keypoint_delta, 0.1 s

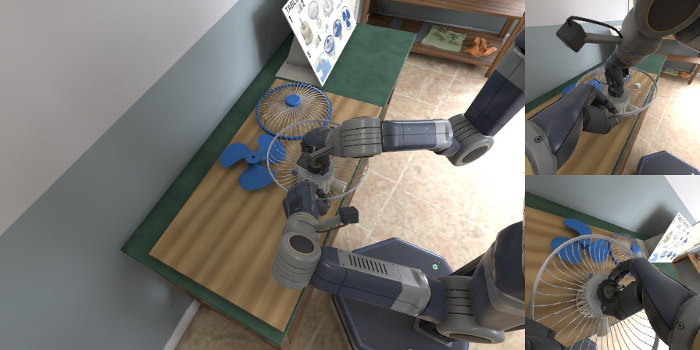R 76 632 448, -1 100 0, -41 -1 91, 48, tips 15 16 124, 24 78 125, 6 79 125, -10 43 56, -22 42 51. L 81 608 324, 50 80 34, 36 17 -92, 0, tips 18 -40 124, 19 -52 125, 7 -45 63, -10 -43 56, -22 -41 51. Base. Camera 757, -8 83 55, 100 10 0

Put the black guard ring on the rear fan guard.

R500501500496501513509501486t501516497i499493499m500492499r500500500l500500500 L501500500t504487495i501514494m500500500r500500500l500500500 B500500500
